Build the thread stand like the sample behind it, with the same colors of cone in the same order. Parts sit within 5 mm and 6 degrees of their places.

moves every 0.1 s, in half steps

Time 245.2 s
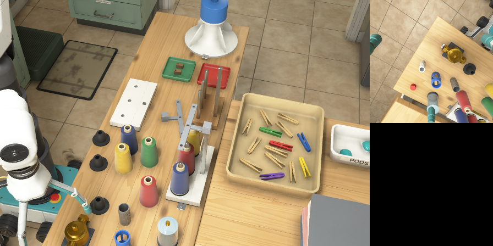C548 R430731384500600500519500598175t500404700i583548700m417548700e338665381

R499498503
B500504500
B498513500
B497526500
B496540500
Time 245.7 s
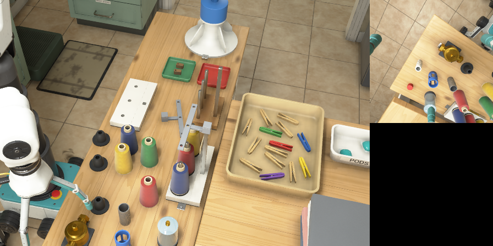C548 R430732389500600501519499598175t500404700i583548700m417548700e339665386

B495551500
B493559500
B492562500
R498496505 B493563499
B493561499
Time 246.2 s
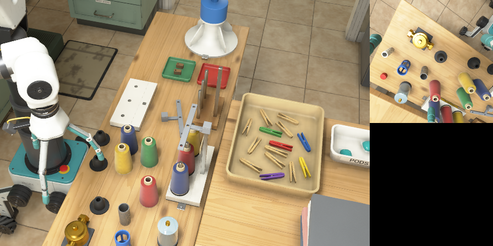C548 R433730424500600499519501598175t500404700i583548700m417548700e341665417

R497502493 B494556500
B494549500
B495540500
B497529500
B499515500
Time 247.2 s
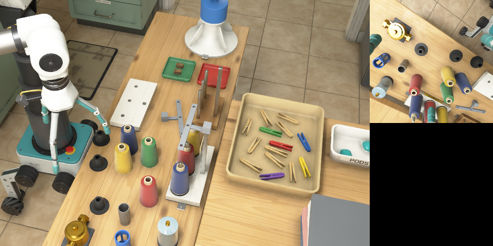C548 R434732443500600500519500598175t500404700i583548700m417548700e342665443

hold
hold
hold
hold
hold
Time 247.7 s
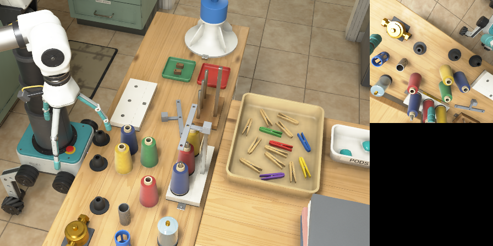C548 R434731445500600500519500598175t500404700i583548700m417548700e343665443

R512498515500498500500t500503500i498499500m502499500
R529498532t500508500i493496500m507496500
R556498556500494500500t500512500i490494500m510494500
R576500571500492500500t500511500i490495500m510495500
R590500585500488500500t500511500i491495500m509495500
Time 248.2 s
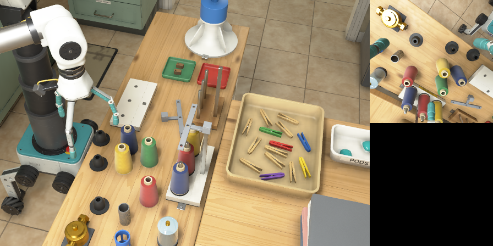C548 R443731453500600500516500599151t500418700i571541700m429541700e351666442

R600500593500486500500t500511500i491495500m509495500
R604500598500486500500t500511500i491494500m509494500
R604500599499484498500t500511500i491494500m509494500
R604500599499484498500t500511500i491494500m509494500
R602500600499482498500t500511500i490495500m510495500e624516523
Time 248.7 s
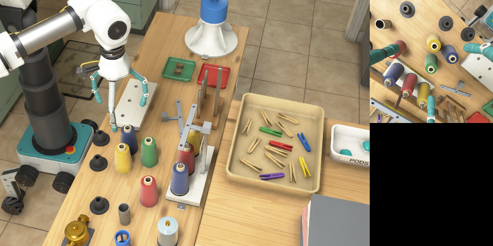C548 R465732472500600500505500600116t500437700i556532700m444532700e376672442

R604500599500482500500t500511500i490495500m510495500e625510530
R604500599500482500500t500511500i490495500m510495500e624512538
R604500598499482498500t500512500i490494500m510494500e622512545
R604500598501482497500t500512500i490494500m510494500
R602504598501482497500t500512500i490494500m510494500
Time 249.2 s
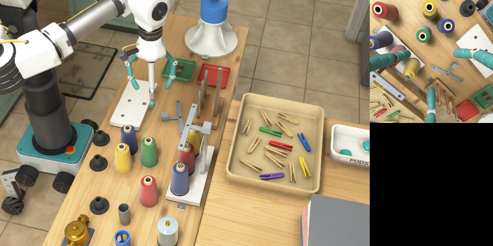C548 R486732490500600500493500600078t500456700i540523700m460523700e403674450

R604504598499482498500t500512500i490494500m510494500
R604508598499482498500t500512500i490494500m510494500
R602514598499482498500t500513500i489494500m511494500
R601522596499484498500t500506500i489494500m511494500
R598534593499484498500t500506500i495497500m505497500e590512585
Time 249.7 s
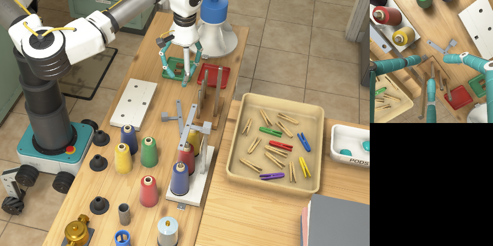C548 R505735507500600500482500598044t500473700i525515700m475515700e426677465

R590556585499486498500i495497500m505497500e579518583
R578574575499488498500t500506498i494496498m506496498
R555582554501490497500t500501500i498499500m502499500
R532580535501492497500
R515568516i501501501m499501501
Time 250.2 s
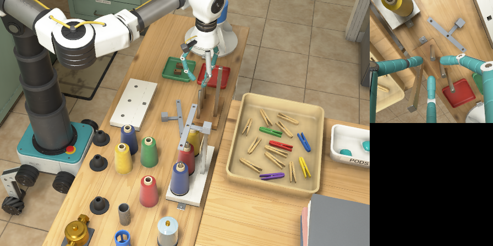C548 R521750521500600500473500596034t500477700i520512700m480512700e438682479

R503552507
R499532503
hold
hold
hold
hold
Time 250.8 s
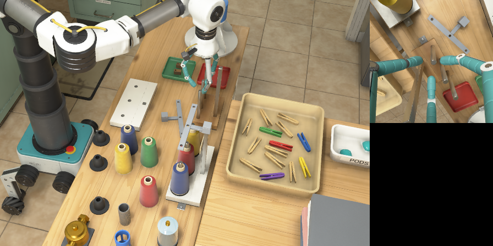C548 R521756521500600500472500596034t500477700i520512700m480512700e438685480

hold
hold
R498496505
R497496508
hold
hold
R497496503
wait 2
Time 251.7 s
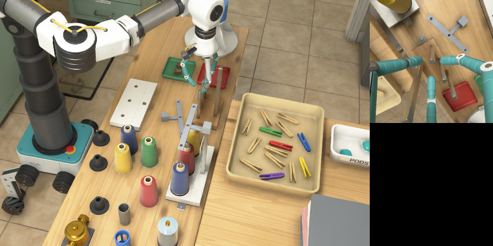C548 R521756522500600500472500596034t500477700i520512700m480512700e438685480

R497514503
R494534502
R494562502
R494580502
R496582501
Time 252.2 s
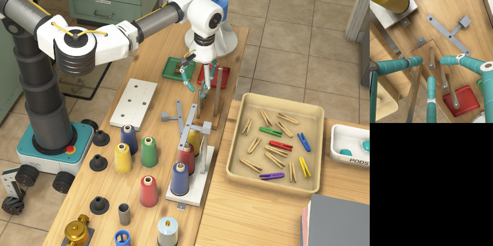C548 R521762522500600500472500596034t500477700i520512700m480512700e438689480

R497576503
R499558503e499522509
R497544503
R498524501
hold
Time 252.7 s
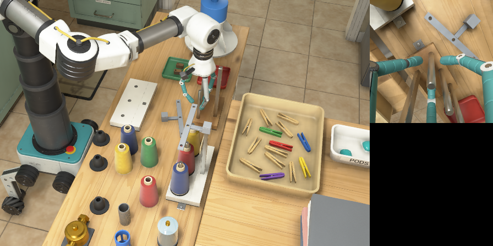C548 R521775522500600500472500596034t500477700i520512700m480512700e437694482

hold
hold
hold
Rt500505501i494496501m506496501
Ri492495499m509495499
Rt500506500i491494498m509494498
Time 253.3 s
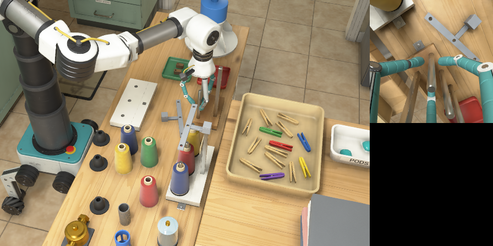C548 R520776522500600500472500596024t500481701i515509700m485509700e437694482

Rt500508499i490494497m510494497
Rt500508499i491495498m509495498
Rt500507499i492496498m508496498
Rt500508499i491495498m509495498
Rt500509498i490495496m510494496
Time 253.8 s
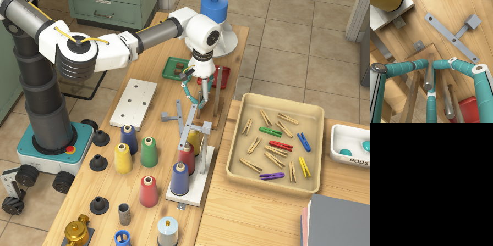C548 R520776522500600500472500596007t500487701i508505698m493505699e437694482

Rt500510498i489494495m511493495
Rt500512496
Rt500513495i490493495
Rm510492495
hold
hold
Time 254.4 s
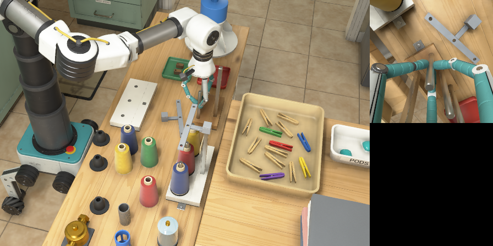C548 R520776522500600500472500596006t500489700i507505698m493505698e437694482

R497470503
R493444503
R471422503
R439422502
R407436503
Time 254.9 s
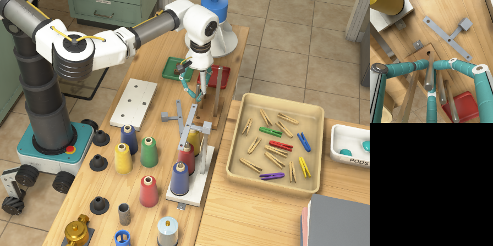C548 R517767522501600500472500596006t500489700i507505698m493505698e435691478

R385456501
R372474502e429492426
R366482502e426492430
R364486503
R364490503
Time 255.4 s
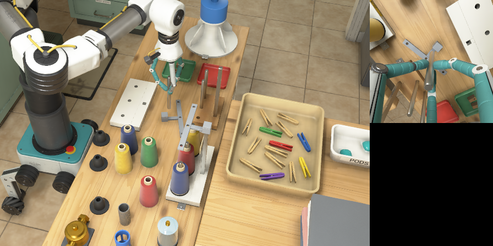C548 R493761522501600500473500596006t500489700i507505698m493505698e421689463

R364492503
R364496503
R366502502
R370508502
R393522505
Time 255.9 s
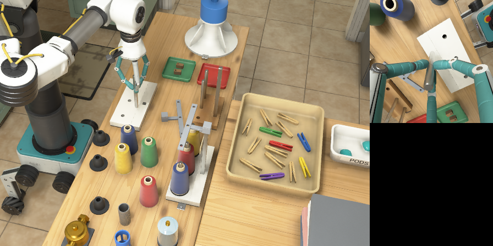C548 R466761522501600500473500596006t500489700i507505698m493505698e405689453

R422534504499500503500
R455540504
R480538503
R493526503
hold
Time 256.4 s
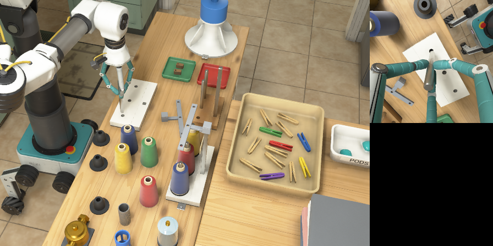C548 R456768522500600500473500596006t500489700i507505698m493505698e399692451

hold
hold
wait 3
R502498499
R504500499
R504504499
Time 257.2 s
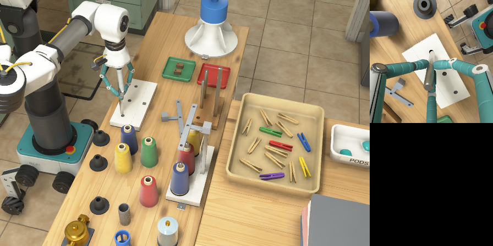C548 R456769522500600500473500596006t500489700i507505698m493505698e399692451

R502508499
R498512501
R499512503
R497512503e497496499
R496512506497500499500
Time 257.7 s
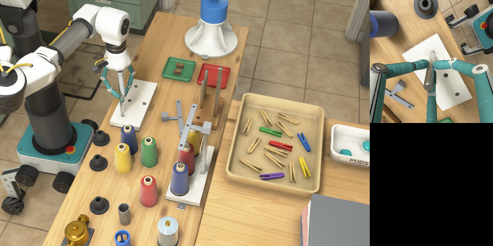C548 R457772522500600500473500596006t500489700i507506698m493505698e399693452

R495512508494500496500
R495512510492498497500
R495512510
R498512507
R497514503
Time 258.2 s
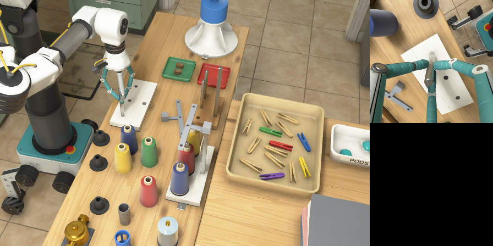C548 R456774523501600496472504596006t500489700i507506698m493505698e401694453

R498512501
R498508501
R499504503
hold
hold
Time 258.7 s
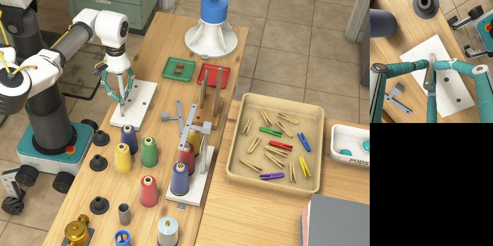C548 R456776523501600496472504596006t500489700i507506698m493505698e401695453

hold
Rt500502499i494495498m506496498
R499500503t500501500i498498500m502498500
R499498503t500501500i500501500m499500500
R499494503t500500499i501501500m499501500
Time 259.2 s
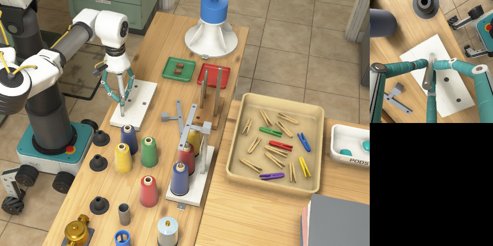C548 R456776523502600496472504596008t500487701i507506699m492505699e401695453

R499476503t500499499i502501499m498501499
R499454503t500498500i502501500m498501500
R499420503t500495500i505502500m496502500
R503396503499502498500t500492500i509504501m492504501
R533394509500508500500i508503501m492504501
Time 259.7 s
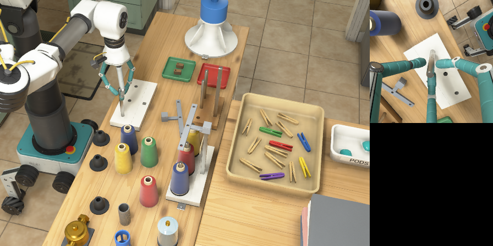C548 R457766523502600496472504596021t500481700i513509699m487508699e401691452

R568408515500514500500
R603434523501522502500
R626454527503526501500i501500500
R637472527503532501500
R641480528502534499500e588494563
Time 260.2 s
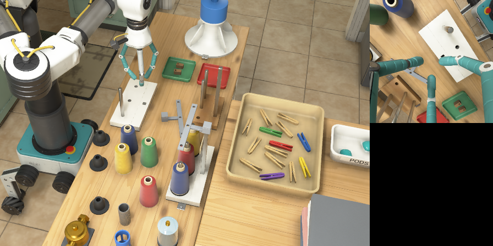C548 R476753526501600497486503599030t500478700i518511699m482511699e416687459

R643486527502536499500e586496568
R644488529502536499500e583492571
R644494529502536499500
R643498527501536497500
R641508528501532497500
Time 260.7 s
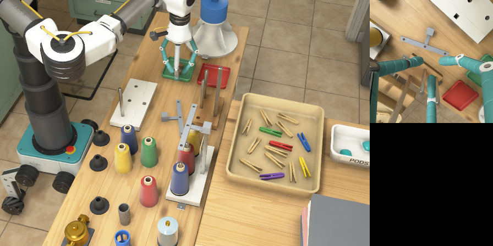C548 R505752531499600499511501599030t500478700i518511699m482511699e434686475

R631524525501528497500
R595562519501520497500
R554596512
R520610503
R504600500e494544513
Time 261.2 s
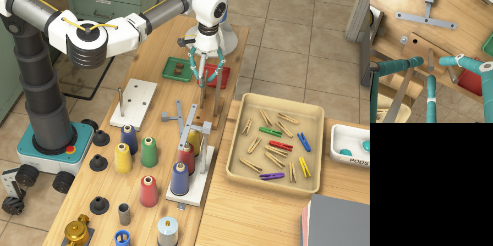C548 R523762534499600500524500597030t500478700i518511699m482511699e443691489

R500578500e495532508
R499558503
R497534503
hold
R497504503
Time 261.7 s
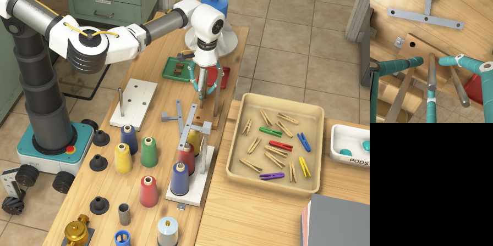C548 R524776534500600500524500597030t500478700i518511699m482511699e443696490

hold
hold
hold
Rt500506501i492495499m508495499
hold
Rt500507500i492495499m508495499
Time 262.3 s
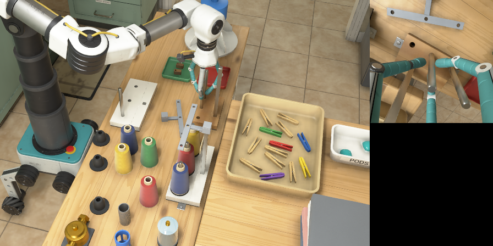C548 R523777534500600500524500597016t500484701i511507698m489507699e442696490

Rt500509499i492495498m508495498
Rt500507499i492495498m508495498
Rt500506499i492495498m509495498
Rt500508498i491495498m509495497
Rt500512496i490495496m511494495
Rt500513495i489495495
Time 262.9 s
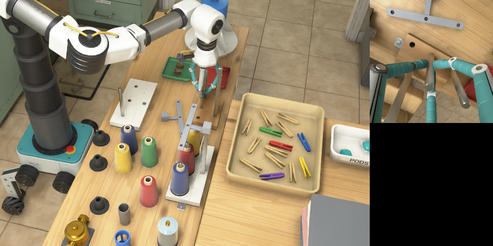C548 R523777534500600500524500597007t500488701i508505699m492505699e442696490

hold
Rt500513495m510493495
Rt500512496i490492496m510492496
hold
hold
